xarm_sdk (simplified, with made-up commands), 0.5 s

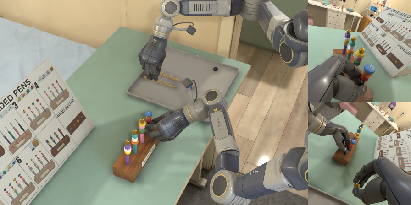R 521 -294 164, 0 0 -100, 41 91 0, 5, tips 15 37 124, 24 58 125, 7 56 125, -10 41 60, -21 40 55. L 522 -127 86, 74 -35 -58, -43 -90 0, 5, tips 15 -37 124, 21 -56 125, 4 -58 125, -12 -52 122, -27 -53 109. Base. Camera 393 808 1111, 9 -71 -70, -99 -12 0
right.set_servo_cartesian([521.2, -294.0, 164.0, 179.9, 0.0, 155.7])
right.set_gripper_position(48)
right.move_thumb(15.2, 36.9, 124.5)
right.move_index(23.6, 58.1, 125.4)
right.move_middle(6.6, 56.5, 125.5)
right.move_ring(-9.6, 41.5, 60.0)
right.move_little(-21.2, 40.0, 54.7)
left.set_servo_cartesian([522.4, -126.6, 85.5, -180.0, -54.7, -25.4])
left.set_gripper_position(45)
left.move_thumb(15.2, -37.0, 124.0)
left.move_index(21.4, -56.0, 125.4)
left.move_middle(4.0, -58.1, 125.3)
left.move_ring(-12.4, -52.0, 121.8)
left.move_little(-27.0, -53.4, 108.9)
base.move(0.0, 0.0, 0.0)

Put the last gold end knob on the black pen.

right.set_servo_cartesian([525.5, -197.3, 187.2, 179.5, -0.2, 177.0])
right.set_gripper_position(0)
right.move_thumb(15.9, 42.8, 122.7)
right.move_index(23.3, 55.7, 124.7)
right.move_middle(6.5, 54.8, 124.8)
right.move_ring(-9.7, 41.7, 59.9)
right.move_little(-20.9, 40.0, 54.6)
left.set_servo_cartesian([522.4, -126.9, 85.4, -180.1, -54.8, -25.4])
left.set_gripper_position(0)
left.move_thumb(17.9, -54.6, 117.8)
left.move_index(20.4, -45.6, 121.4)
left.move_middle(4.6, -50.3, 122.0)
left.move_ring(-12.4, -51.9, 121.8)
left.move_little(-27.7, -53.2, 109.4)
base.move(-0.1, -0.1, 0.0)
